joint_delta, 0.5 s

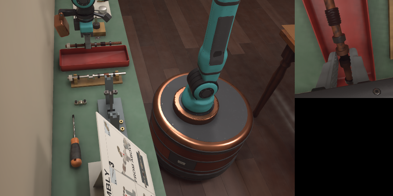R joints 11 -2 105 0 77 -2, 618 -111 935, 0 0 -100, 17 99 0, 20. Camera 783 827 1684, -29 -59 -75, -93 36 8

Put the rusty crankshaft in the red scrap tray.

R499502511501488500480
